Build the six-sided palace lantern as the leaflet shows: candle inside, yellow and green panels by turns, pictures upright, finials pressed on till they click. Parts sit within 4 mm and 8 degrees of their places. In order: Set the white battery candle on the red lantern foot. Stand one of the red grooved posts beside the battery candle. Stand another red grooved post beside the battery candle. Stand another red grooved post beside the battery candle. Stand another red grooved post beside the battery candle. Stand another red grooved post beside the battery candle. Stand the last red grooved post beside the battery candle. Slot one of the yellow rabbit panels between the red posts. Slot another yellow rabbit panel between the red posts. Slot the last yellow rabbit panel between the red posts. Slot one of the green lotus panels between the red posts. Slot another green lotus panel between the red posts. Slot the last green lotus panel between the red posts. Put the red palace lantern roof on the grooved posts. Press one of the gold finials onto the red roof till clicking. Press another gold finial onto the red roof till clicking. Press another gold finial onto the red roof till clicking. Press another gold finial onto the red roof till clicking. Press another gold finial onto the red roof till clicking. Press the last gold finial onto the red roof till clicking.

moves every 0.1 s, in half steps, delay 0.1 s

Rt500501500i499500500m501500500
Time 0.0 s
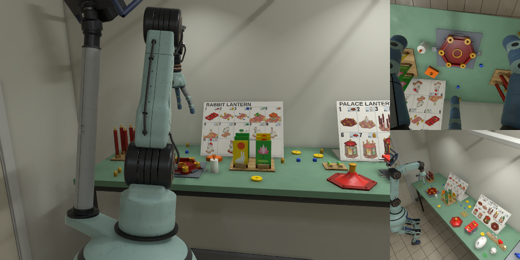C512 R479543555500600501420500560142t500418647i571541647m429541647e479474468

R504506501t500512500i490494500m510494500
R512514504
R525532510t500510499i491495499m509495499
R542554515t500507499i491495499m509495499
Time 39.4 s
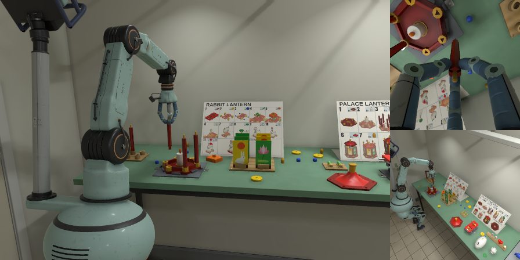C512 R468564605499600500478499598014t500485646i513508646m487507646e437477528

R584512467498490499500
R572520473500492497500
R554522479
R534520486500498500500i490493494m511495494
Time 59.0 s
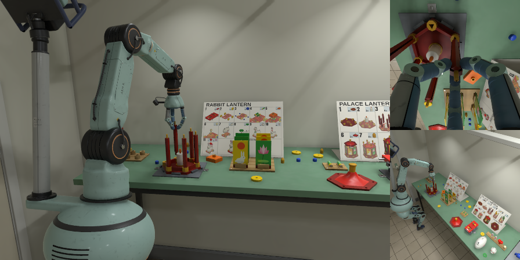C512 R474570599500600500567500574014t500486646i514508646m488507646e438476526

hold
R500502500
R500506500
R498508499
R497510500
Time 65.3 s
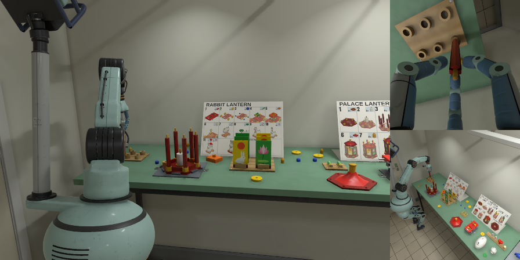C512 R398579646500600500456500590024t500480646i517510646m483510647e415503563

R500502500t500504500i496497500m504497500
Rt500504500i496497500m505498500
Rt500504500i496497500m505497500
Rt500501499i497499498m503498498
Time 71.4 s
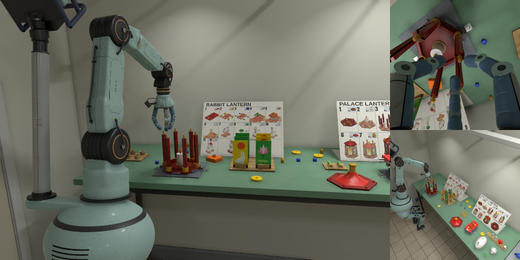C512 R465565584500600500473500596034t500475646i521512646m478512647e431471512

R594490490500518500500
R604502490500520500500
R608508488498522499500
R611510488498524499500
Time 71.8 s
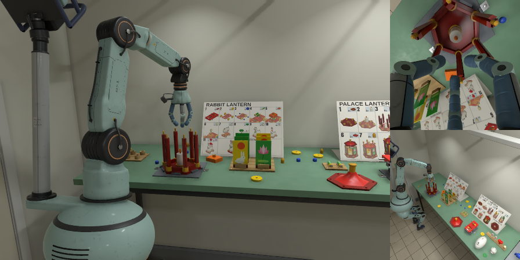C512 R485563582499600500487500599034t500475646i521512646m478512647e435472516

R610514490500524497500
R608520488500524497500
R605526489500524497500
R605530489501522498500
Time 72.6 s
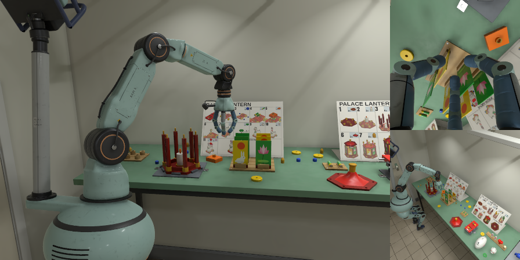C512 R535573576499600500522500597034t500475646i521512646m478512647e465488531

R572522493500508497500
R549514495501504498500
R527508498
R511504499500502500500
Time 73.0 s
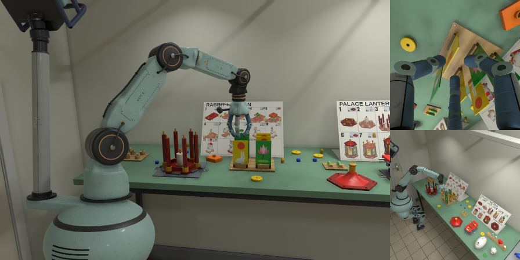C512 R546577575499600500526500596034t500475646i521512646m478512647e473493532

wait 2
R500500500
hold
R500502500t500504500i496498500m505497500
R500508497498496499500
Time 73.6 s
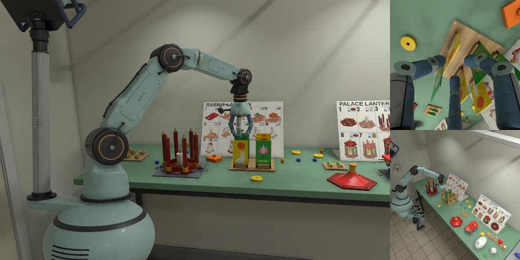C512 R547577575500600500527500596033t500475646i521512646m478512647e474494532

R501516496498490499500t500504500i496498500m505497500
R501526496500492500500t500504500i496498500m505497499
R501532496500494500500t500504500i496498500m505497499
R500526497t500504500i496498500m505498500
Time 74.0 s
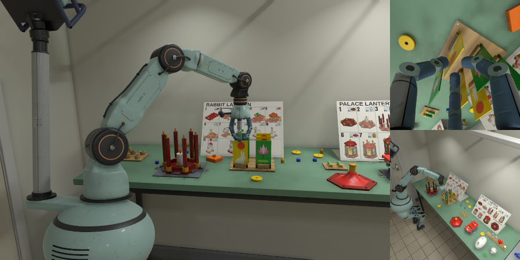C512 R547582574500600500522500598019t500482646i516509647m486508646e475495533

R500516500t500504500i496497500m504498500
Rt500504500i496497500m504498500
Rt500504500i496497500m504497500
Rt500504500i495498500m504498500
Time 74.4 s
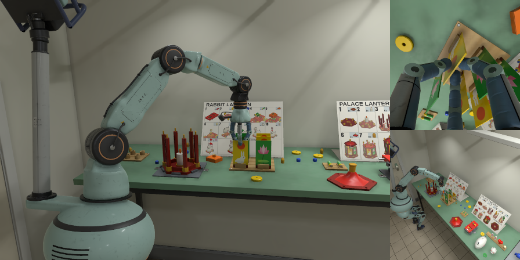C512 R547584574500600500521500598010t500486646i512507647m490506646e476496533

Rt500504500i495498500m504498500
Rt500500501i495497500m505497500
Rt500499500i495497500m500499500
Rt500504498i496497497m504497497
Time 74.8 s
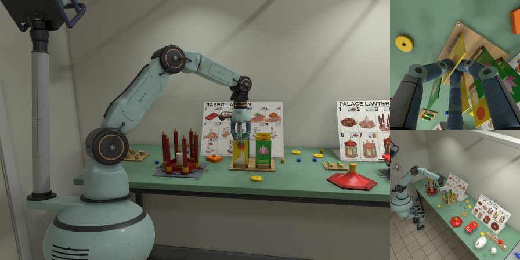C512 R547584574500600500521500598004t500488647i507505648m493504648e475496533

R500498500t500511495i489494492m511493492
R500488500t500515492i484491487m517490487
R500472500t500514492i484490488m517490488
R500444500m517490488
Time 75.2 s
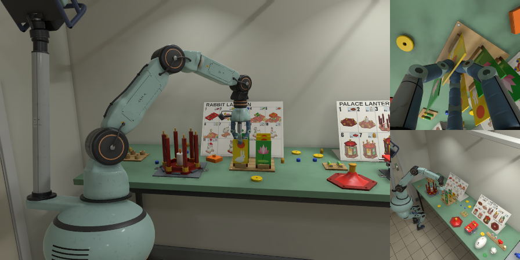C512 R547583574500600499521501598000t500490646i505504646m494503646e475495533

R496420502500498500500
R475410506500490500500
R453414511502480501500
R434424517502472501500
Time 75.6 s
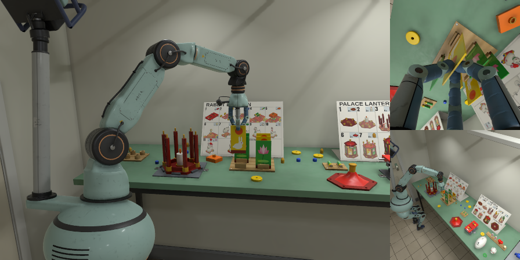C512 R543565575500600500516500599000t500490646i505503646m494503646e471491531

R421434517500468500500
R417438519499466502500
R417440519499464502500
R421444519499462502500
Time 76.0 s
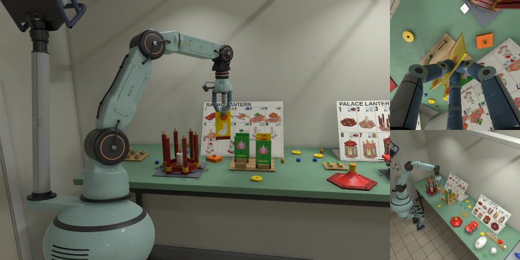C512 R526550579501600500491500600000t500490646i505503646m494503646e458483527

R422446518499462502500
R420450518499462502500
R414458519502462501500
R410476521502464501500
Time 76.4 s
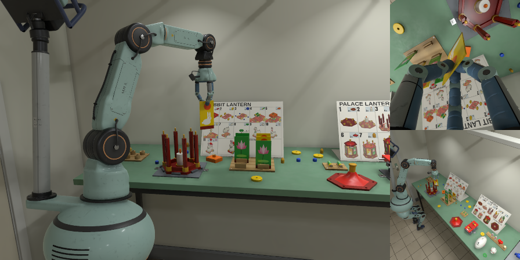C512 R508539583501600500463501593000t500490646i505503646m494503646e447477524

R404490521499464502500
R400496523499464502500
R399500522500466503500
R401504522500470503500
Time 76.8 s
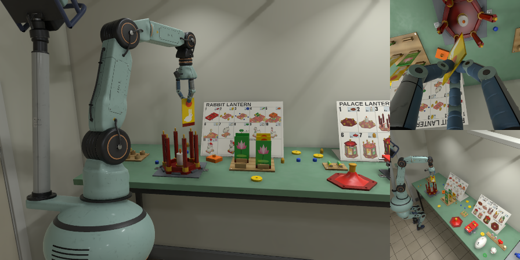C512 R487537588501600500439501579000t500490646i505503646m494503646e437473518

R410506521502476501500
R431506517502484501500
R450504512500490503500
R472502506499494502500
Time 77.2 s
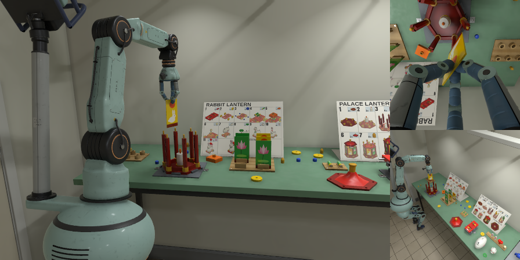C512 R470538592501600500427500568000t500490646i505503646m494503646e432471514

R488500503
hold
R500500500
hold
hold
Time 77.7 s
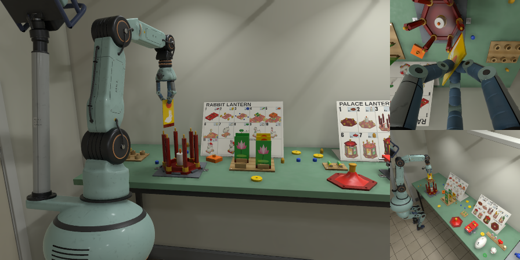C512 R467538593500600500426500567000t500490646i505503646m494503646e432471514

R500502500
R501506498
R504510498500498500500
R504510498
R501510498
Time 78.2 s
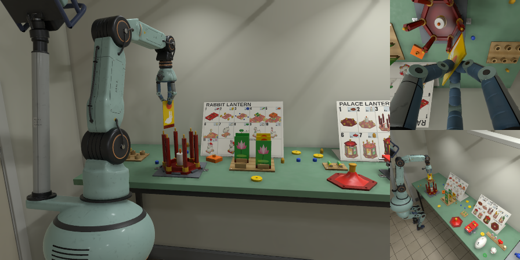C512 R467540592500600500426500567000t500490646i505503646m494503646e432471514

R500510500
R500510500
R500510500
R500510500
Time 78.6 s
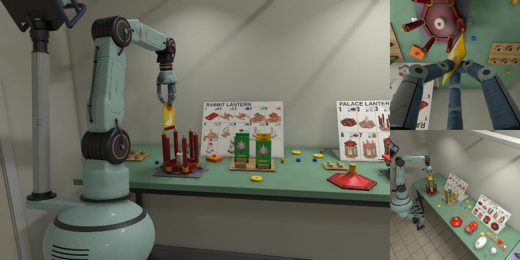C512 R468542592500600500425500567000t500490646i505503646m494503646e432471514

R500510500
R500510500
R500510500
R500512500
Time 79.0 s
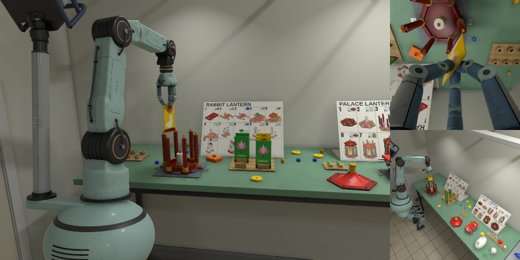C512 R468544592500600500425500567000t500490646i505503646m494503646e432471514

R500512500
R500510500
R500510500
R500508500
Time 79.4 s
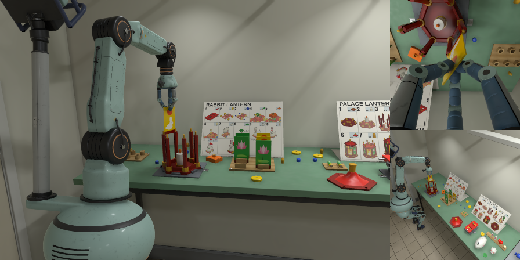C512 R468547592500600500425500567000t500490646i505503646m494503646e432471514

hold
hold
hold
R497510500498498499500
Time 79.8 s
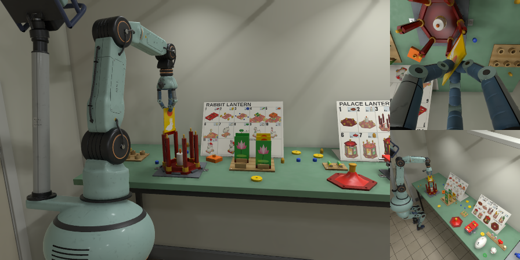C512 R468548592500600500425500567000t500490646i505503646m494503646e432472515

R495522503
R495540503498498496500
R496556502
R497570500
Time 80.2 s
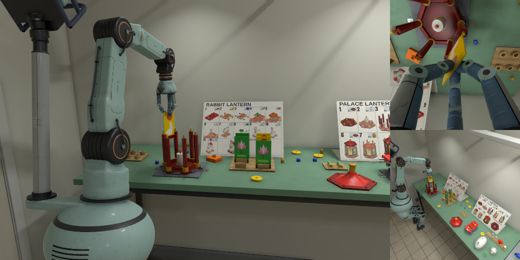C512 R467554593502600498424503565000t500490646i505504646m494503646e432472516

R500574500
R500574500
R500564500
R498552499
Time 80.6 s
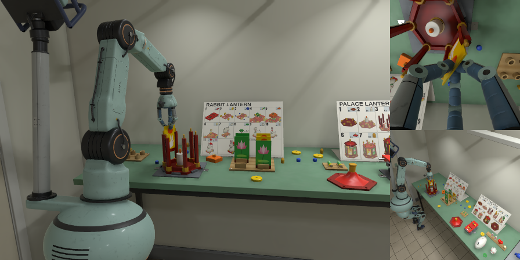C512 R467570593502600498424503565000t500490646i505504646m494503646e434473520

R500538500
R500522500
R501512498
R500506500
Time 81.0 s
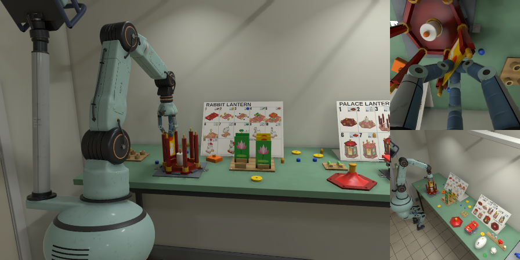C512 R467577593502600498424503565000t500490646i505504646m494503646e435475523

R500502500
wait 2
Rt500507497i492495495m509495495
Rt500499500i499500500m501500500
Rt500498500i502501500m498501500
Rt500496500i503502500m496502500
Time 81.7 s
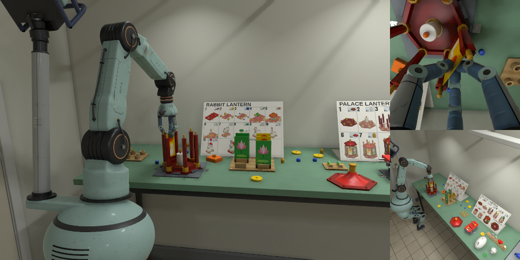C512 R467578593502600499424503565003t500488647i507505646m493504647e435475523

Rt500490500i510505500m490505500
R500498500t500485500i514507500m487507500
R500488500t500491500m489506500
R500474500
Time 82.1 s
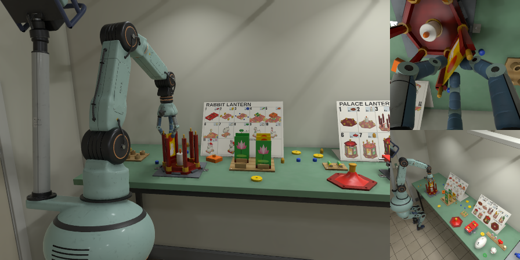C512 R467577593502600498424503565026t500476647i517510646m483509646e435475523

R500454500502500501500
R500436500502500504500
R500438500502500504500
R500458500
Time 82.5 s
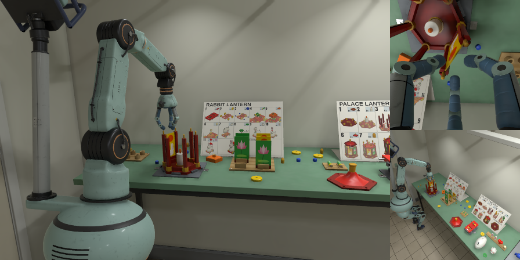C512 R467566593501600500424501565033t500475647i521512646m479512646e434473519

R502476501
R500488500
R500496500
hold
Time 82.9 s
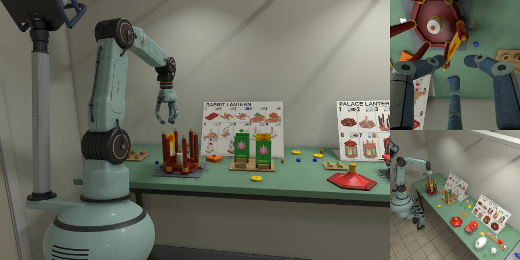C512 R467561593500600500424500565033t500475647i521512646m479512646e433472517

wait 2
B500498500
B500494500
B501490500
B502487500
